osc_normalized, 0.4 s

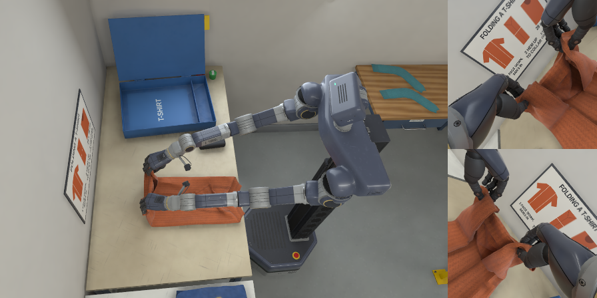R 782 -86 968, 37 1 -93, 86 38 35, 0, tips 17 46 121, 20 61 126, 4 60 125, -12 56 122, -28 56 109. L 793 87 966, 37 0 -93, -86 37 -35, 2, tips 17 -44 122, 22 -61 126, 4 -60 125, -13 -56 122, -27 -56 109. Base. Camera 669 725 2462, -14 -52 -84, -99 11 10

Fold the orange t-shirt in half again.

[0.005, 0.000, -0.004, 0.000, 0.000, 0.000, 1.00, 0.000, 0.000, 0.000, 0.000, 0.000, 0.000, 0.000, 0.000, 0.000, 0.000, 0.000, 0.000, 0.000, 0.000, 0.000, 0.009, -0.001, -0.002, 0.000, 0.000, 0.000, 1.00, 0.000, 0.000, 0.000, 0.000, 0.000, 0.000, 0.000, 0.000, 0.000, 0.000, 0.000, 0.000, 0.000, 0.000, 0.000, -0.006, 0.002, 0.000]
